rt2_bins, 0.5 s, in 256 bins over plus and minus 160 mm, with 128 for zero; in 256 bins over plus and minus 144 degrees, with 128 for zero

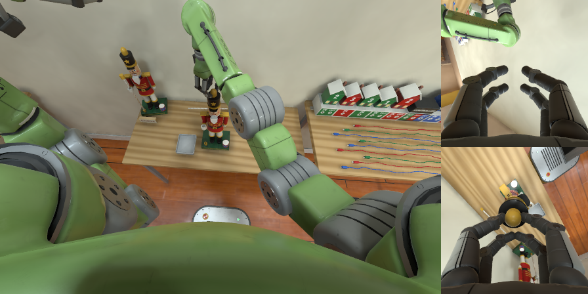R 581 90 425, -2 -6 -100, -83 56 -2, 20, tips 18 -20 146, 18 16 145, -18 7 143, -18 -6 143. L 433 238 821, 73 -61 -30, 67 72 19, 22, tips 18 19 146, 18 -19 147, -18 -18 146, -18 19 147. Base. Camera 94 8 928, 43 3 -90, 8 -100 0

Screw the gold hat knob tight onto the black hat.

0 130 126 128 128 128 119 245 128 124 130 128 135 132 128 129 129 128 126 129 128 128 128 128 128 128 210 128 128 128 128 128 128 128 128 128 128 128 128 128 128 128
